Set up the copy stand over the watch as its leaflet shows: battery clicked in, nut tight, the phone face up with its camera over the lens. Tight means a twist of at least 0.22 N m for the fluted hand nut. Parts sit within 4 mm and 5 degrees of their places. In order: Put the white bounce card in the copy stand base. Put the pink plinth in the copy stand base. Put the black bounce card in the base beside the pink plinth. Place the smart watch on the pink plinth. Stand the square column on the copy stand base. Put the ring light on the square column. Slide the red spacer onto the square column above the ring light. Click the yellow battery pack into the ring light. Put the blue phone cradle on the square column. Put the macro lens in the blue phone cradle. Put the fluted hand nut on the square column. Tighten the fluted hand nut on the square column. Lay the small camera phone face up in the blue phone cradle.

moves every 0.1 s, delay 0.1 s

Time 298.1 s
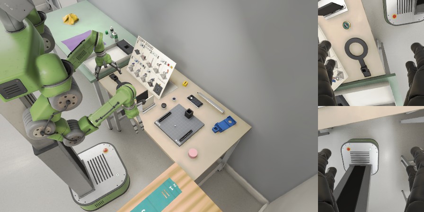C552 R462747421503600509551506414126t518426647i518574647m482574647r482426647e397709379 L419731498509600496406507467126t518574647i518426647m482426647r482574647e353700467

hold
Rt500506500i500494500m500494500r500506500 L511500500502500500500
Rt500512500i500489500m500489500r500511500 L529500502504501499500
Rt500511500i500489500m500489500r500511500 L544498506506502498500e533504516
R500500500t500509499i500489499m500489499r500511499 L551496510507502498500e538500517
Rt500506500i500489500m500489500r500511500 L551493516507501498500e540497516
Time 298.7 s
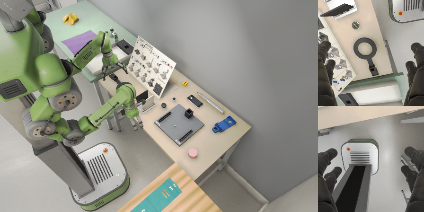C552 R462747421503600509551506414109t518438647i518562647m482562647r482438647e397709379 L432731500509600501405509470126t518574647i518426647m482426647r482574647e360702471

Rt500505500i500489500m500489500r500511500 L546490523507501497500e540495515
Rt500506500i500488500m500488500r500512500 L536485531507502496500e533493515
Rt500507500i500489500m500489500r500511500 L524482537507502496500
Rt500508500i500489500m500489500r500511500 L510479542507502496500
Rt500508500i500488500m500488500r500512500 L498477546507502496500
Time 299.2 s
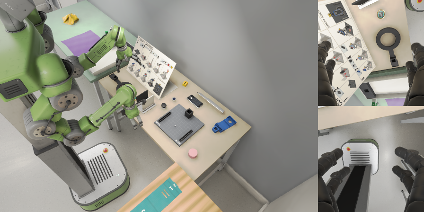C552 R462747421503600509551506414082t518448647i518546647m482546647r482454647e397709379 L452725514513598512405516474126t518574647i518426647m482426647r482574647e379698479

Rt500508500i500488500m500488500r500512500 L486476546508502496500
Rt500509500i500488500m500488500r500512500 L478475545508502495500
Rt500509500i500488500m500488500r500512500 L471476542507502495500
Rt500511500i500488500m500488500r500512500 L467477539507502495500
Rt500512500i500494500m500494500r500506500 L463478537507502495500
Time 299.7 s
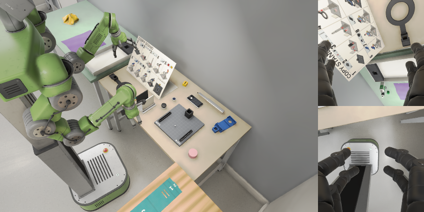C552 R462747421503600509551506414052t518461647i518529647m482529647r482471647e397709379 L443712538522595523406527480126t518574647i518426647m482426647r482574647e379696485

Rt500512500i500494500m500494500r500506500 L460479534506502495500
Rt500512500 L458478531506502495500
Rt500504499i500491498m500491498r500509498 L456478529506501494500e486503505
Rt500514495i500477491m500477491r500523491e500501500 L454479526506501494500e485505506
Rt500501500i500499500m500499500r500501500e500499500 L452480523506501494500e484503505
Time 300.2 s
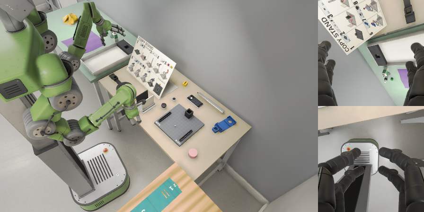C552 R462747422503600509551506414026t518476646i518519646m482519646r482481646e397710379 L423701556533589532409539487126t518574647i518426647m482426647r482574647e371696488

Rt500509498i500493497m500493497r500507497 L451479518506501493500
Rt500497502i500513504m500513504r500487504 L449479513505501493500
L452482505504501494500
Rt500496502i500509503m500509503r500491503 L458484497504501494500
L471490493503501496500
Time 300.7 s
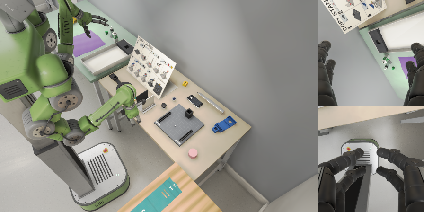C552 R462747422503600509551506414022t518480646i518519646m482519646r482481646e397709379 L399691564545581538414551493126t518574647i518426647m482426647r482574647e362697489

L487495495
hold
hold
hold
hold
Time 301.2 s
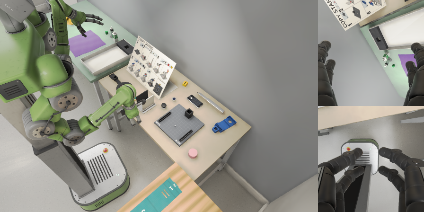C552 R462747421503600509551506414025t518479647i518521647m482521647r482479647e397709379 L393689562547579540416553495126t518574647i518426647m482426647r482574647e360697487

R499499499
R499499498
hold
L499499499
hold
hold
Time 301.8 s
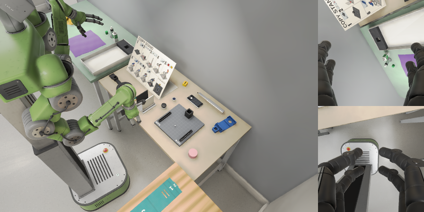C552 R462747421503600509551506414025t518479647i518521647m482521647r482479647e397709379 L393689562547579539416553494126t518574647i518426647m482426647r482574647e360697487

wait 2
R501501498499499498500
R502502497499498497500
R504502496498498496500
R506503495497497494500
R507504495497496492500
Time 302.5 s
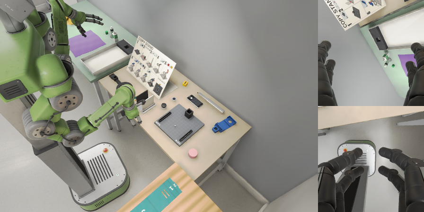C552 R463748420507600507553502415025t518479647i518521647m482521647r482479647e396710378 L393689562547579539416553494126t518574647i518426647m482426647r482574647e360697487

R509504494496495491500
R510502494496494489500e493499493
R512501495496493487500
R513501496496492486500
R515499497496492485500
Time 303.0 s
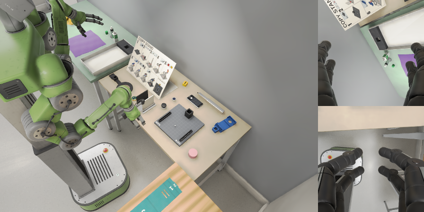C552 R469749418525597501561485422025t518479647i518521647m482521647r482479647e393711375 L393689562547579539416553494126t518574647i518426647m482426647r482574647e360697487

R517496500497491483500
R517493503497489481500 L500500499
R517489506498488480500
R516485509500488478500
R514481512501487477500
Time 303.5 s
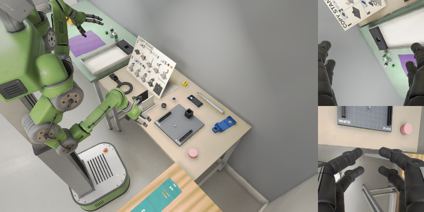C552 R479746419554584503565461435025t518479647i518521647m482521647r482479647e389713369 L393689562547579539416553494126t518574647i518426647m482426647r482574647e360697487

R512477516502487476500
R511473519504487475500
R510468521506488474500e492496480
R508464522509489474500e494494481
R506462524512491473500e497496483
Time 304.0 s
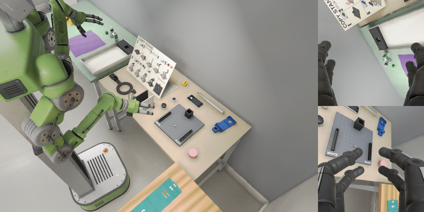C552 R486731429582553522555437446025t518479647i518521647m482521647r482479647e385713359 L393689562547579539416553494126t518574647i518426647m482426647r482574647e360697487

R504463525515491473500
R501468527516491476500e501501492
R497474529517490481500e503501497
R493483530516488485500e504502500
R488491532514486489500e504504502
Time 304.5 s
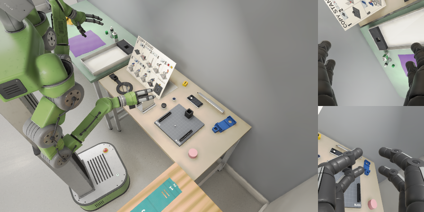C552 R487713443590509543538433436025t518479647i518521647m482521647r482479647e385713354 L393689562547579539416553494126t518574647i518426647m482426647r482574647e360697487

R484498534512484492500e504503504
R480503536510481496500e504503506
R477509536507479500500e503504506
R475514535505479504500e502505507
R473518533503478507500e502504507
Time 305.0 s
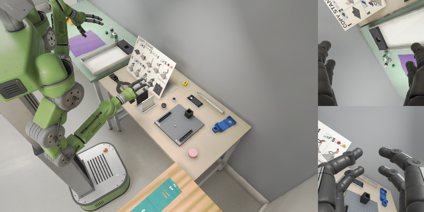C552 R478714463572492569552441438025t518479647i518521647m482521647r482479647e388715356 L393689562547579539416553494126t518574647i518426647m482426647r482574647e360697487

R473520529501479510500e501503507
R476522524498481513500e500503507
R479523518496483515500e499504508
R483523513494486517500e499504508
R486522507492489518500e499503508
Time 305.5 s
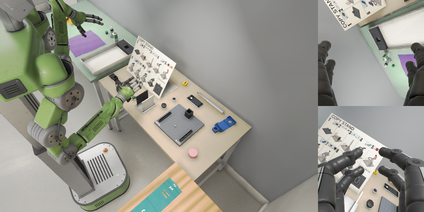C552 R464725477546505588580455460025t518479647i518521647m482521647r482479647e389716359 L393689562547579539416553494126t518574647i518426647m482426647r482574647e360697487

R492522502490493519500e499503508
R496523496489497519500
R500523491488501519500
R504522486487504518500
R508520482487507517500
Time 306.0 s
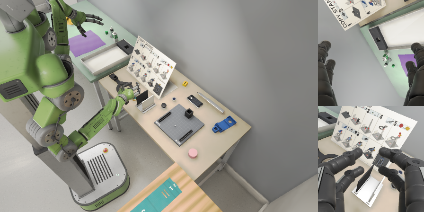C552 R461738476534534588594479472025t518479647i518521647m482521647r482479647e389716363 L393689562547579539416553494126t518574647i518426647m482426647r482574647e360697487

R510519479488510516500
R511518477488512514500
R512517475488514513500
R514514473489515512500
R514512473490515510500
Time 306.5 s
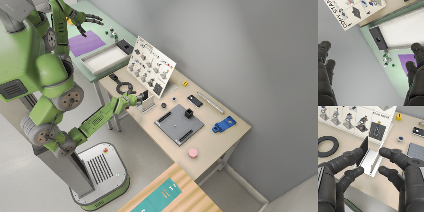C552 R466748464537560571590497456025t518479647i518521647m482521647r482479647e388713365 L393689562547579539416553494126t518574647i518426647m482426647r482574647e360697487

R513509473491515508500
R512507474492515507500
R511506475493515506500
R509504478494514505500
R508503481495512504500
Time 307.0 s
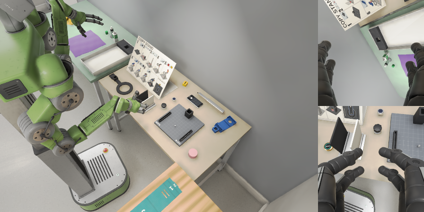C552 R473753450543574552575501434025t518479647i518521647m482521647r482479647e387710367 L393689562547579539416553494126t518574647i518426647m482426647r482574647e360697487

R506502483495510503500
R505501486496507502500
R504500490498505501500
R502501494499504500500
hold
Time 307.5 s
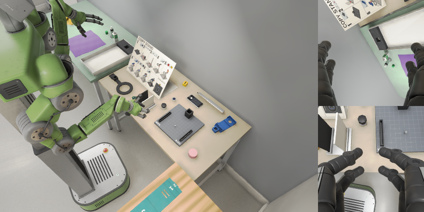C552 R476754443546579541565501424025t518479647i518521647m482521647r482479647e387709368 L393689562547579539416553494126t518574647i518426647m482426647r482574647e360697487

hold
hold
R502501517499500502500e516509508
R504504535498500503500
R505506548497500504500
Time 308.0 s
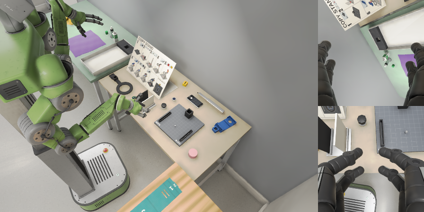C552 R476755447546580539564500423025t518479647i518521647m482521647r482479647e390710368 L393689562547579539416553494126t518574647i518426647m482426647r482574647e360697487

R504507552496500505500
R503509553496500505500
R503510551497499504500
R503512544498499503500
R503511536498500503500
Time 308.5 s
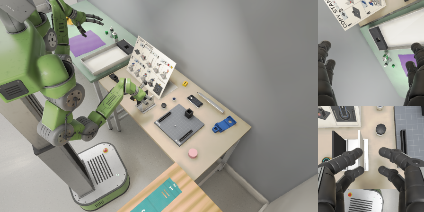C552 R479760473540585534564500424025t518479647i518521647m482521647r482479647e409714386 L394689562547579539415553494126t518574647i518426647m482426647r482574647e360697487

R502507520
R500502506
hold
hold
R500499498
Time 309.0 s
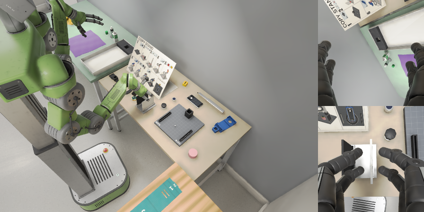C552 R480762481538587532564500423025t518479647i518521647m482521647r482479647e415713395 L393689562547579539416553494126t518574647i518426647m482426647r482574647e360697487

hold
R501500499
hold
hold
hold
R499509499
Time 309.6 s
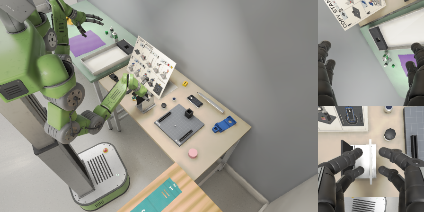C552 R480762481538587532564500423025t518479647i518521647m482521647r482479647e415714395 L393689563547579539416553494126t518574647i518426647m482426647r482574647e360697487

R499519500
R499523500
R499521499
R500520499
R500518499
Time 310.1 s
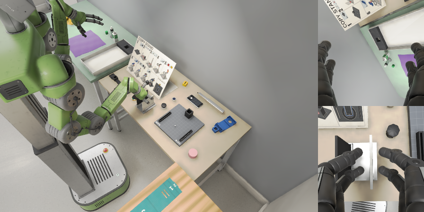C552 R480771481538587532564500423025t518479647i518521647m482521647r482479647e415715395 L393689562547579539416553494126t518574647i518426647m482426647r482574647e360697487

R499511498
hold
hold
Rt500503500i500497500m500497500r500503500
Rt500505500i500495500m500495500r500505500
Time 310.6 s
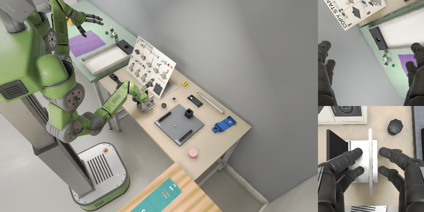C552 R480776481538587532564500423025t518479647i518521647m482521647r482479647e415717395 L393689562547579539416553494126t518574647i518426647m482426647r482574647e360697487

Rt500505500i500495500m500495500r500505500
Rt500505500i500495500m500495500r500505500
Rt500505500i500495500m500495500r500505500
Rt500505500i500495500m500495500r500505500
Rt500505500i500495500m500495500r500505500
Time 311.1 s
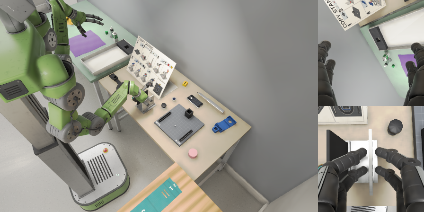C552 R480776481538587532564500423011t518487647i518514647m482514647r482486647e415717395 L393689562547579539416553494126t518574647i518426647m482426647r482574647e360697487

Rt500505500i500495500m500495500r500505500
Rt500505500i500495500m500495500r500505500
Rt500503500i500494500m500495500r500505500
Rt500506497i500491496m500491496r500508496
Rt500518490i500473485m500474485r500526485
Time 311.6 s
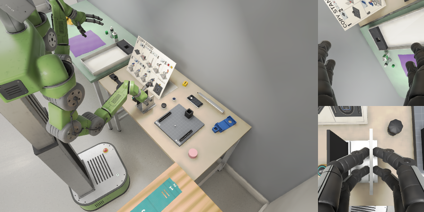C552 R480776481538587532564500423002t518492647i518509648m482509648r482491648e415716395 L393689562547579539416553494126t518574647i518426647m482426647r482574647e360697487

Rt500529480i500460470m500461470r500540470
Rt500532477i500457465m500457465r500543465
Rm500458467r500542467
Rt500530479
hold
hold
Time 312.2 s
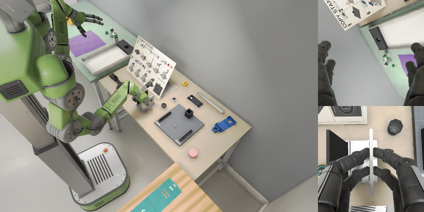C552 R480776481538587532564500423000t518494646i518508646m482507646r482493646e415717395 L393689562547579539416553494126t518574647i518426647m482426647r482574647e360697487

hold
hold
R499499500
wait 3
R499488499
R499478499
R501475497
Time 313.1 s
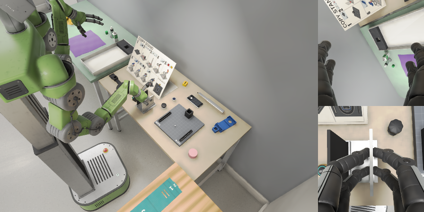C552 R480775481538587532564500423000t518494646i518508646m482507646r482493646e415716395 L393689562547579539416553494126t518574647i518426647m482426647r482574647e360697487

R504481493
R514486486
R524491478
R533494472500499500500
R537496470499498500500
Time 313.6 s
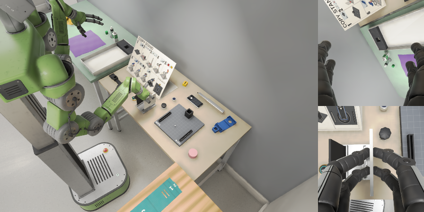C552 R485766476538587532564500423000t518494646i518508646m482507646r482493646e415714394 L393689563547579539416553494126t518574647i518426647m482426647r482574647e360697487

R539498469
R539501469500499499500
R535504473500499499500
R528506479
R516504488
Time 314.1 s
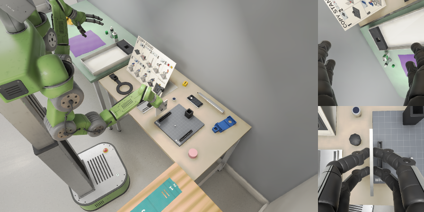C552 R504766461537587533567500425000t518494646i518508646m482507646r482493646e419714393 L393689562547579539416553494126t518574647i518426647m482426647r482574647e360697487

R505501495500500500500
R499500499
hold
hold
hold
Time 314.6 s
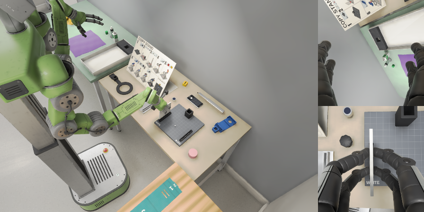C552 R508767458537587533567500426000t518494646i518508646m482507646r482493646e421714394 L393689562547579539416553494126t518574647i518426647m482426647r482574647e360697487

R499505500500500499500
R499510500499500499500
R499512500
R500509500
R500510499
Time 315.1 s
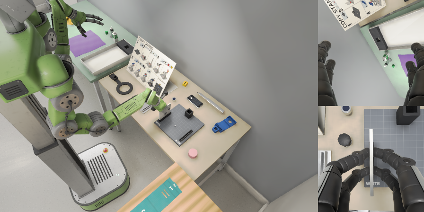C552 R508770458538587532567499426000t518494646i518508646m482507646r482493646e421715394 L393689562547579539416553494126t518574647i518426647m482426647r482574647e360697487

R499513498
R498514498
R498514498499500501500
hold
R499514498
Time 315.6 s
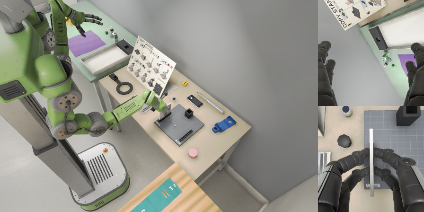C552 R508771458539586533567498425000t519494645i518508646m482507645r482493645e421715394 L393689562547579540416553495126t518574647i518426647m482426647r482574647e360697487

R499513498
R499507498
R499500499500500501500
R499494499500500500500
R499488499
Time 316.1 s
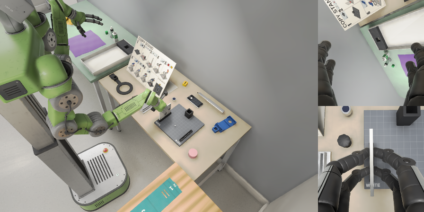C552 R508771458539586533567498426000t519494645i518508646m482507646r482493645e421715394 L393689562547579539416553494126t518574647i518426647m482426647r482574647e360698487

R500488499501500499500
hold
hold
hold
hold
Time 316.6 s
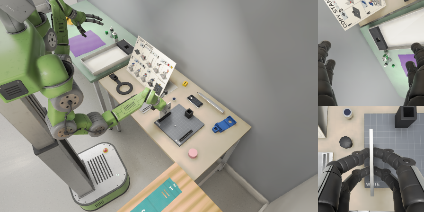C552 R508767458539586534567498426000t519494645i518508646m482507646r482493645e420715393 L393689562547579539416553494126t518574647i518426647m482426647r482574647e360697487

hold
hold
hold
hold
R499505499499500501500
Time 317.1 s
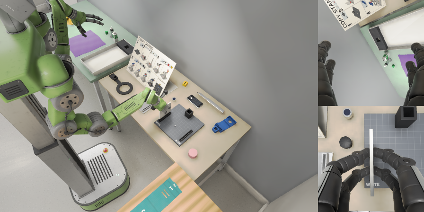C552 R509768458539586533567498426000t519494645i518508646m482507646r482493645e420715393 L393689562547579539416553494126t518574647i518426647m482426647r482574647e360697487

R499510499
R499511499499501501500
R500509499
R499510499
R498514498
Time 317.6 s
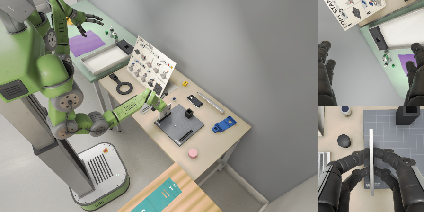C552 R509771458539586532566498425000t519494645i518508646m482507646r482493645e421715394 L393689562547579539416553494126t518574647i518426647m482426647r482574647e360697487

R498515498
R499515498
hold
hold
R499508498
R499501499499500501500
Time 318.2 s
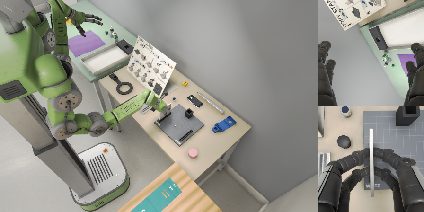C552 R509771458540586533566498425000t519494645i518508646m482507645r482493645e421715394 L393689562547579539416553494126t518574647i518426647m482426647r482574647e360698487

R499495499500500500500
R500489499
R500488499
hold
R498499499
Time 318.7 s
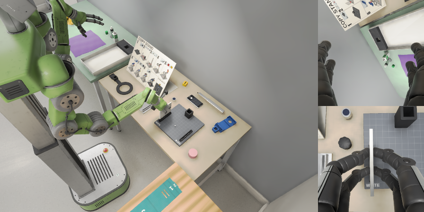C552 R509768459540586533566498425000t519494645i518508646m482507646r482493645e420715394 L394689563547579539415553494126t518574647i518426647m482426647r482574647e360697487

hold
R500501500
R499505499
R499509498499500501500
R499510498
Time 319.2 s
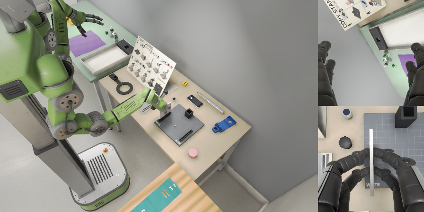C552 R509769459539586533566498425000t519494645i518508646m482507646r482493645e420715394 L394689562547579539415553494126t518574647i518426647m482426647r482574647e360697487

R499509499
R499510499
R498514498
R499515498
hold
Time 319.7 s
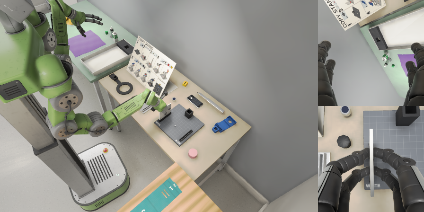C552 R509771458540586533566498425000t519494645i518508646m482507645r482493645e421715394 L393689562547579539416553494126t518574647i518426647m482426647r482574647e360697487

hold
R499508498
R499501499500500501500
R500495499500500500500
R500489499
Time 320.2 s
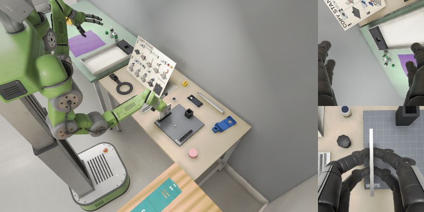C552 R509771458539586532566498425000t519494645i518508646m482507646r482493645e421715394 L393689562547579539416553494126t518574647i518426647m482426647r482574647e360698487

R500489500
R498494499
hold
hold
R500505499499500500500
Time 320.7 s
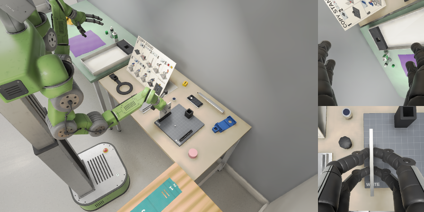C552 R509768458540586532566498425000t519494645i518508646m482507646r482493645e420715394 L393689562547579539416553494126t518574647i518426647m482426647r482574647e360697487

R499510499498500500500
R499511499
R499508499
R499509499
R499510499
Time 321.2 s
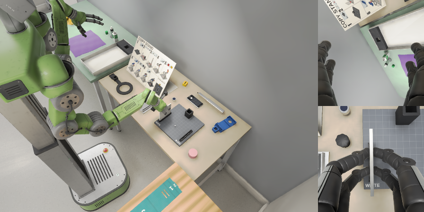C552 R509772458540586531566497425000t519494645i518508646m482507646r482493645e421715394 L394689562547579539416553494126t518574647i518426647m482426647r482574647e360697487

R499507499
hold
hold
R499501499500500500500t500516491i500475486m500476486r500524486
Rt499500500i500499500m500499500r500501500
Rt500499500i500501500m500501500r500499500
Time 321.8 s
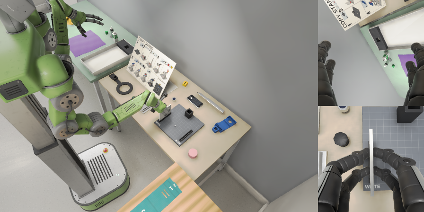C552 R508774458540586531566496425000t519493645i518508646m482507646r482493645e421716394 L393689562547579539416553494126t518574647i518426647m482426647r482574647e360697487

Rt500499500i500501500m500501500r500499500
Rt500499499i500501499m500501499r500499499
R500501499t500498500i500502500m500502500r500498500
Rt500491500i500508500m500508500r500492500
Rt500491501i500508500m500509501r500491501
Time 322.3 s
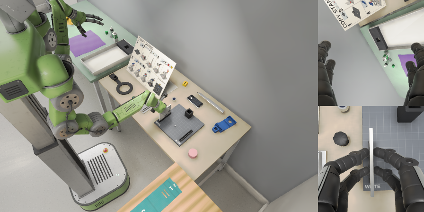C552 R508775458540586531566496425005t518490646i518511646m482511646r482490646e421716394 L394689562547579539416553494126t518574647i518426647m482426647r482574647e360697487

Ri500506500m500506501r500493501
Rm500503500
Rr500499500
hold
hold
